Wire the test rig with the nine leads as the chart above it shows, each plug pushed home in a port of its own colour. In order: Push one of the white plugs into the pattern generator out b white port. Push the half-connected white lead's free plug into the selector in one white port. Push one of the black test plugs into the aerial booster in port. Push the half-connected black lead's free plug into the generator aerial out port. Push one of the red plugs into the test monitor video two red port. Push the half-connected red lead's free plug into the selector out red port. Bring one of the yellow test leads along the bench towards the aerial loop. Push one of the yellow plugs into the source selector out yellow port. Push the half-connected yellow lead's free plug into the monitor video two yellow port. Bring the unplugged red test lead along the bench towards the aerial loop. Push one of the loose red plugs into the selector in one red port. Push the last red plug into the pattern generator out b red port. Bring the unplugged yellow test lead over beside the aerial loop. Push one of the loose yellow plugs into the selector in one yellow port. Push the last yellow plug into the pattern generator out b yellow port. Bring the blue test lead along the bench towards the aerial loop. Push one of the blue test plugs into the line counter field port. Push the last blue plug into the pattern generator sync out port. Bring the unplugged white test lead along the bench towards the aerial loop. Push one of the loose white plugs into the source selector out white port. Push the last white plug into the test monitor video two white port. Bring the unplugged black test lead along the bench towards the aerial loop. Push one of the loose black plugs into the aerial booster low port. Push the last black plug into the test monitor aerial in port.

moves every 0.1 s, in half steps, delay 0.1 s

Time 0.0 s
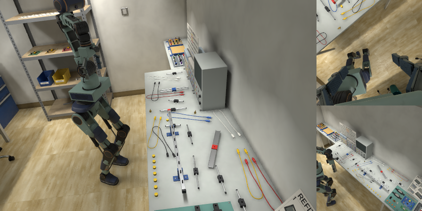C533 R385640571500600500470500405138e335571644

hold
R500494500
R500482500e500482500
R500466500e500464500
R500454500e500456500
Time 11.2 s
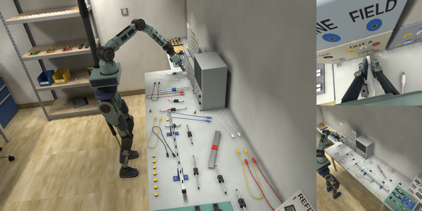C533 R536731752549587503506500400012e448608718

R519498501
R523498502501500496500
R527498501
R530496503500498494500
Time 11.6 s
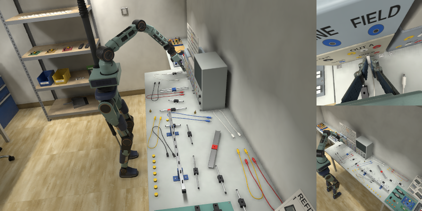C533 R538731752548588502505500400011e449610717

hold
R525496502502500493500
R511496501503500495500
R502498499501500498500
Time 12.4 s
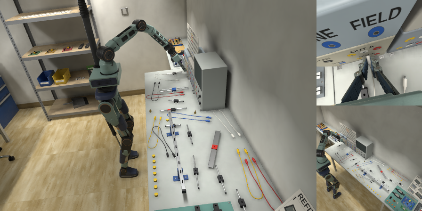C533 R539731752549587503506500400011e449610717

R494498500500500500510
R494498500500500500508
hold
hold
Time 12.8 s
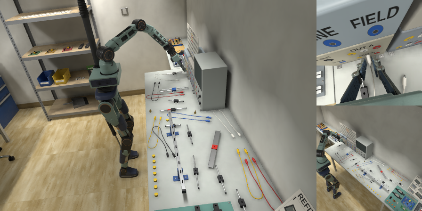C533 R538731752549587503506500400020e449609717

R498500499
R485486498
R468470498500500500507
R454456489500504500500
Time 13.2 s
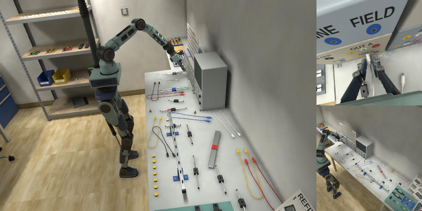C533 R536729752549587503506500400020e448608717

R445452471498510501500e458436498
R440470437498524501500e450444507
R440492406500538500500e446462522
R447512406500540500500
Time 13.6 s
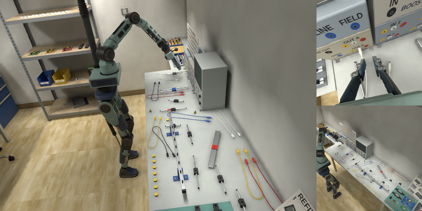C533 R524721742549587497493500400027e438595718

R458522424498536501500
R475530451498530501500
R488532476498520499500
R495522489498512499500
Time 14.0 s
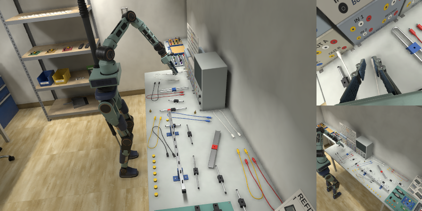C533 R516726728547587485469501405027e431594724

hold
R500500500
hold
hold
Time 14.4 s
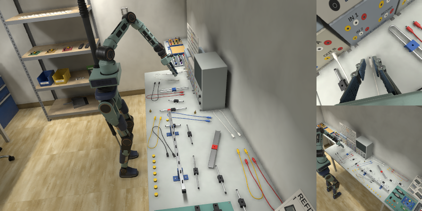C533 R515727727547586483466500406027e430597727

hold
R500518500
R499538502
R499550502
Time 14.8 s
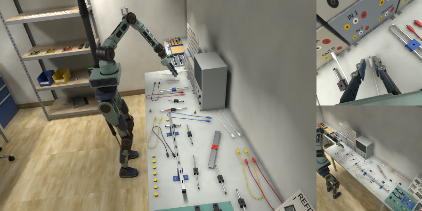C533 R515730727547587483466500406027e430598727

R498548501
R498540501
R500528500
R500516500501500502500
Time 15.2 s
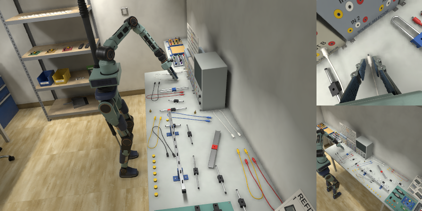C533 R515740728547586483466500406027e431607732

hold
R500504500500500500474
hold
hold
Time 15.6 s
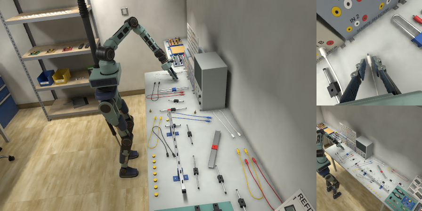C533 R515740728547587483466500406025e432608732

hold
hold
hold
hold
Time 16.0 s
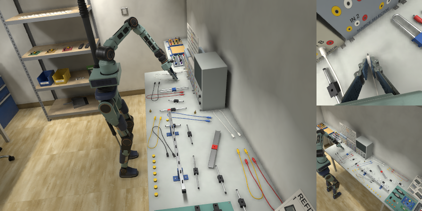C533 R515741728547587483466500406012e432608732

hold
R494484502
R486462504
R486436504500494500500
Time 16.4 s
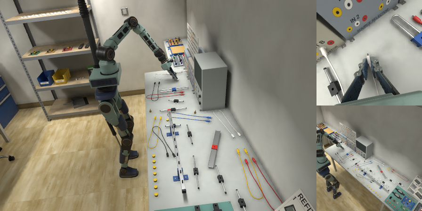C533 R514738728547587483466500406012e431607732

R495420497501488502500
R515406486501476502500
R536400470499464502500
R553414457501458504500
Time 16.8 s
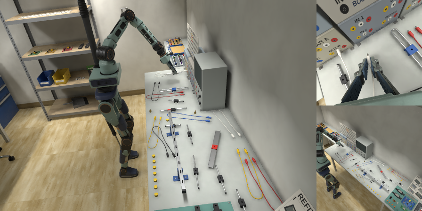C533 R515720726548587490479500402012e428592724

R566438450501458504500
R570480461501470502500
R565520479500484500500
R550536495
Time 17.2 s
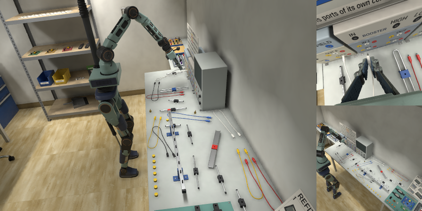C533 R529711718547588502505500400012e440581699

R535528499
R518514499
hold
hold
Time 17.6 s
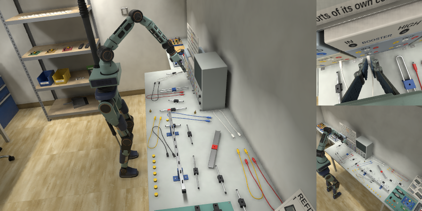C533 R535716717548588503506500400012e448587697

hold
hold
R506500500502500499500
R514502498
R514502498
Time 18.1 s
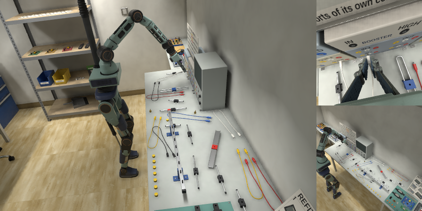C533 R536716717548588503506500400012e448587697

R513500501
R515498502
R517500502499500498500
R519498501
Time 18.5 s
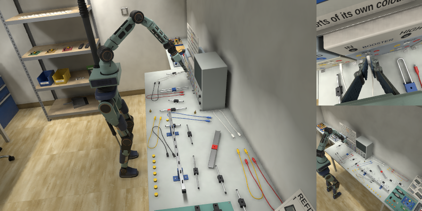C533 R539716717548588503506500400012e450589695

R521498501501500496500
R525496502
R525496502500500494500
hold
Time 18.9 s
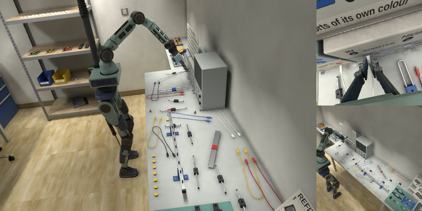C533 R540716718548587503506500400012e451590695

hold
R513496501501500498500
R502496501
R498498501502500499500
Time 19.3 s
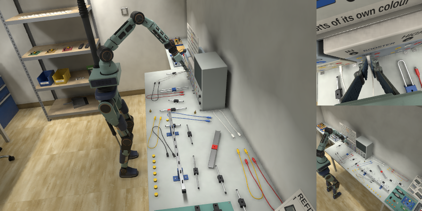C533 R540716718548587503506500400012e451590695

R496498499
R496498499
hold
hold
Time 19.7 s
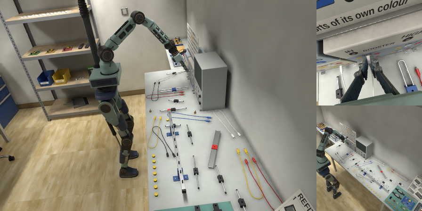C533 R540716717549587504506501400012e451590695

R496498499500500500510
R496498499500500500508
hold
hold
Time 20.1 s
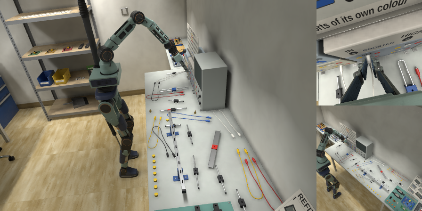C533 R540716717549587504506501400020e450590695

R492494500
R479480499
R465464499500498500506
R450452499498496501500
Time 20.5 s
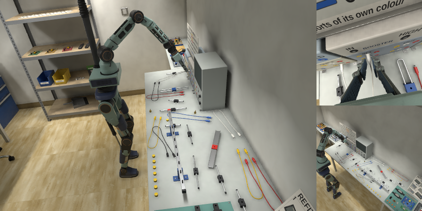C533 R538714717549587504506501400020e448587695

R434458499498484501500
R416478501500464500500
R407496499500452500500
R401502501501448502500
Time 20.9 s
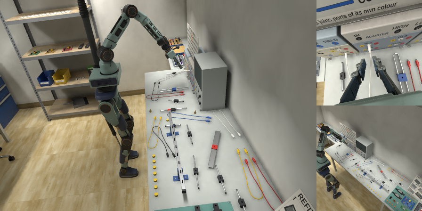C533 R524706717548587510520500402026e439576692

R400502503501448502500
R402502503500448500500e479474458
R400504503500446500500e480478462
R400506503501446502500e486482462
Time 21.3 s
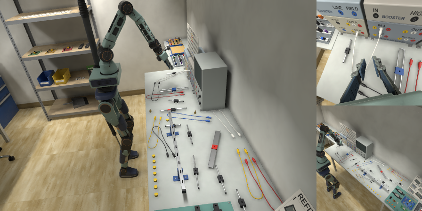C533 R502706717541587528556500417026e433568683

R409512501501448502500e498492469
R419526500501446502500
R436542502501448502500
R457558501501448502500
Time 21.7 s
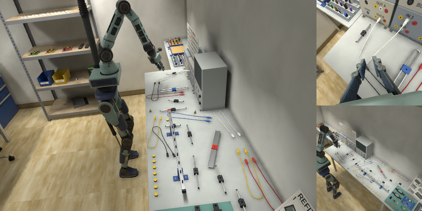C533 R482708718527587542584500445026e431566678

R475566500500454500500
R490566501500460500500
R496558501500468500500
R499542498500478500500
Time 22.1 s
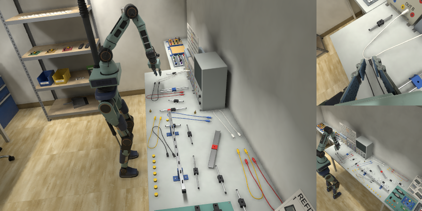C533 R476721718511587549598500478026e445576678

R499526498500486500500
hold
hold
hold
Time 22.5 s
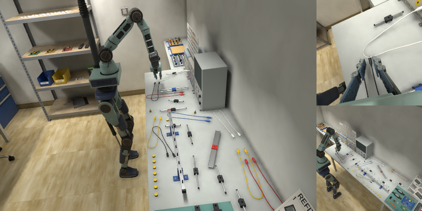C533 R476728718505587550599500490026e450582678

hold
R499518502500502500493
R497538505
R499548504
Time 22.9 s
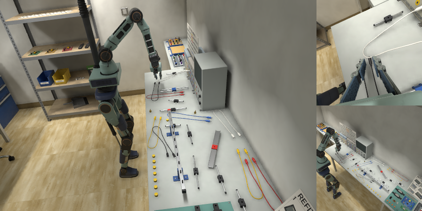C533 R475729718505587550599500489024e451583678

R499548502500502500500
R498542501
R500530500
R500516500
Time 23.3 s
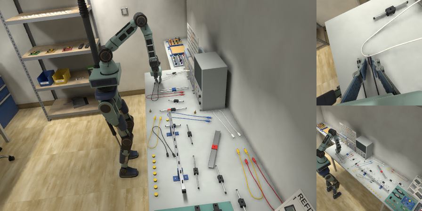C533 R475739719506587550599500488019e457592680

hold
R500504500498500501491
R500504500498500501491
R500504500500500500491
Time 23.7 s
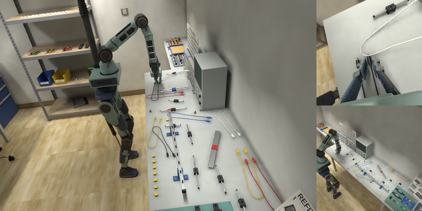C533 R475741719506587550599500488018e458593680

R500502500500500500494
R500502500500500500494
R500502500500500500494
hold
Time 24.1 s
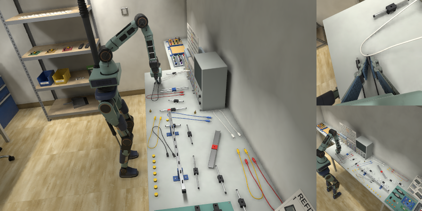C533 R475741719506587550599500488011e458593680

hold
R503492489498506501500
R509478477498514501500
R517458477494524502500
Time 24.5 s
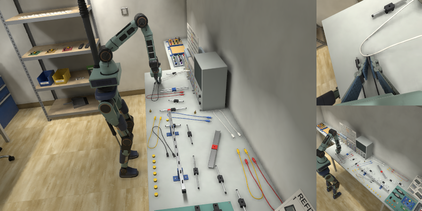C533 R476740717507587549599500485011e458592680

R525442485489534505500
R530430494485542506500
R532422496485546506500e435430488
R530428496489540505500
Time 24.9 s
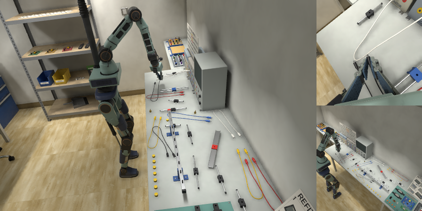C533 R481726714517591538591501458011e448580678

R530438496494534502500
R530444496496532501500
R531442500499536502500
R543432507500546500500
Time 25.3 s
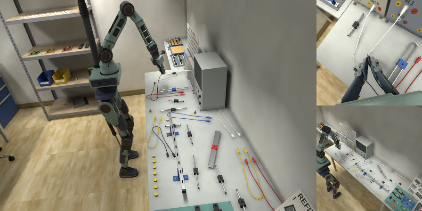C533 R488712713523593528577500436011e437570677

R559432512501554496500
R573442518502556493500
R583456524504556491500
R589466526505556486500
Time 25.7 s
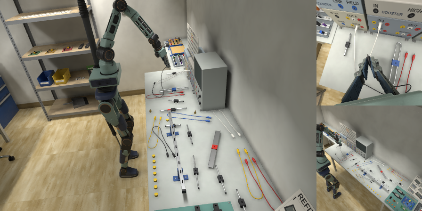C533 R501699716535592518547499412011e422566694

R594474527504552484500
R596484529505546486500
R591500524505536488500
R578518513502522493500e527570557
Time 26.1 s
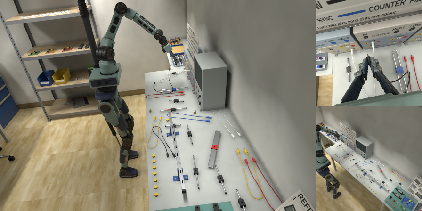C533 R522694722547588505513499401011e418577716

R563526504501510496500e535558532
R548526502e536540511
R531520500502500499500e529522501
R513510501
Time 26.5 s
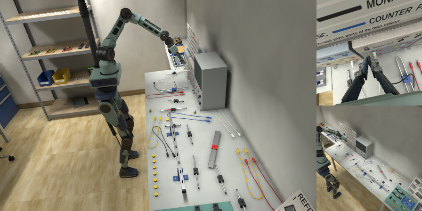C533 R534699724550587502506499400011e424590725

hold
hold
R500500500
hold
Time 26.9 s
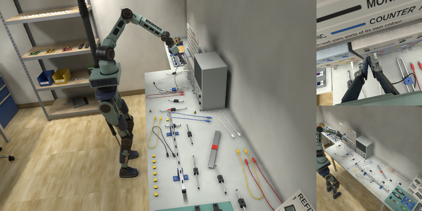C533 R535699724550587503506500400011e426591725

R504500499
R510500497501502498500
R514502498
R513502501
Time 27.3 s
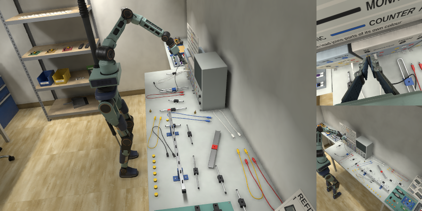C533 R536700723551586503505500400011e427592725

R513500501
R515500500
R516498500499500498500
R521498501501500496500
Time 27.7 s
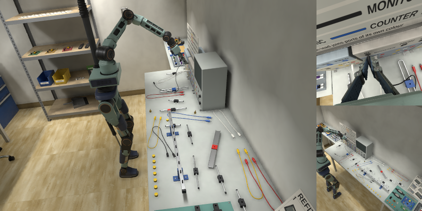C533 R539700724550586503505500400011e428594725

R527498501500500494500
R530496503
R532496502500500494500
hold
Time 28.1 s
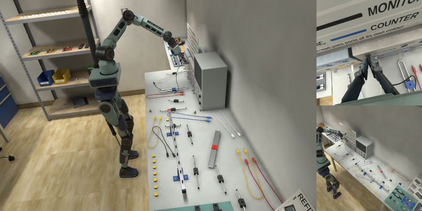C533 R540700724550586503505500400011e429595726

R517496502
R508496500501500496500
R500496500
R496498499499500498500
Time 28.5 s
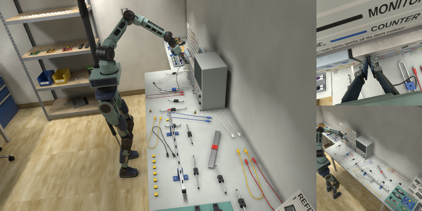C533 R541700724551586503506500400011e430595725

R494498500
hold
hold
R494498500501500502510
R494498500501500502509
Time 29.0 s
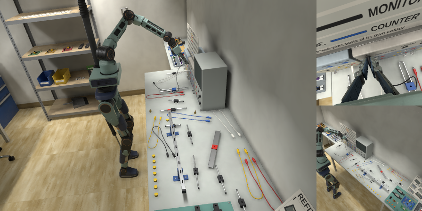C533 R541700724551586503506500400011e429594725

hold
hold
R494494500
R479480499
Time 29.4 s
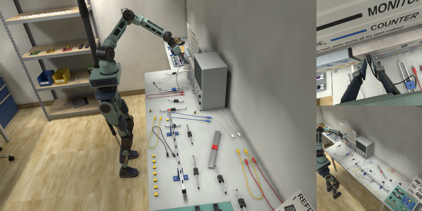C533 R540700724551586503506500400020e429594725

R460464498500500500506
R441450497
R431446495
R424450495e420460502
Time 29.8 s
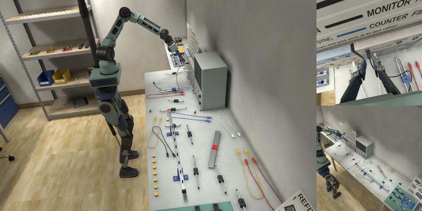C533 R532693723551586503506501400026e421587725

R433462495e428470502
R448474497498502501500e445480502
R468484498e464492505
R485492500e483500506
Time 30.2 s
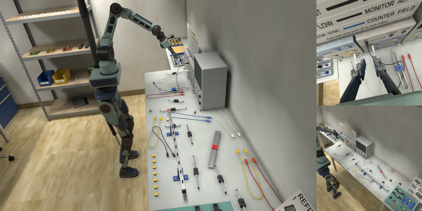C533 R517684722551586503505501400026e406579724

Re497504505
hold
hold
R500500500
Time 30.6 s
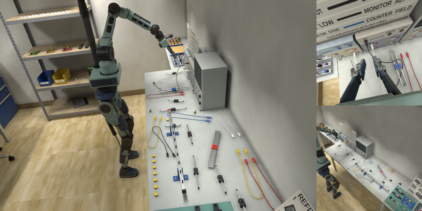C533 R516683722551586503505500400026e404578724

R499504496499496502500
R496510486497492505500
R492516477493488506500
R488522470492482508500
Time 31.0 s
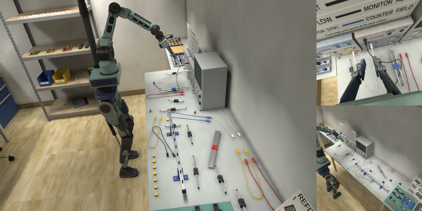C533 R515684720549587503509499400026e405578723

R483526465491476513500
R479528458489472515500
R474530455489466513500
R468526457489460513500
